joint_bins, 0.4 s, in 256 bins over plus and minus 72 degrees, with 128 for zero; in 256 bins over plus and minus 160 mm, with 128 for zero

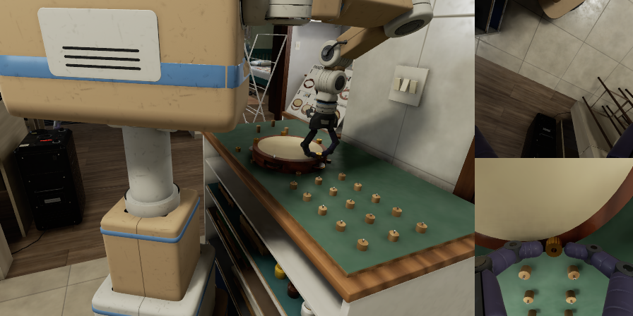R joints 93 62 -125 107 -59 -7 -166, 313 -416 938, 0 0 -100, 47 -88 0, 22, tips 0 -20 130, 0 19 131. L joints 99 55 -116 133 -73 -9 137, 266 320 1005, 0 0 -100, -87 49 0, 126, tips 0 101 126, 0 -101 129. Torso joints 643. Base. Camera -556 -279 1290, 91 13 -40, 15 -99 3

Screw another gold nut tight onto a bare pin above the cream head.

128 128 128 128 128 128 128 40 128 130 128 128 126 128 128 128 128 128 128 128 128 255 128 128 128 128 128 128 128 128 128 128
